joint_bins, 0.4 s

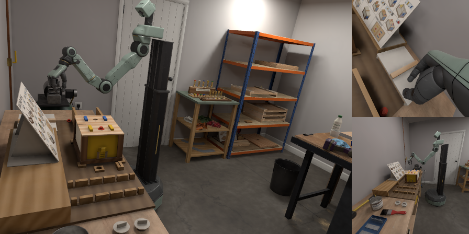R joints -6 37 101 14 -111 -7, 675 127 248, -17 4 -98, 91 39 -14, 10, tips 19 36 148, 21 77 150, 8 53 89, -13 48 80. Torso joints 726. Base. Camera 977 1868 679, -56 -78 -29, -83 54 15

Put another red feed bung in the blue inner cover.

144 134 118 158 126 103 24 128 128 128 128 128 128 128 128 128 128 128 128 128 128 128 128
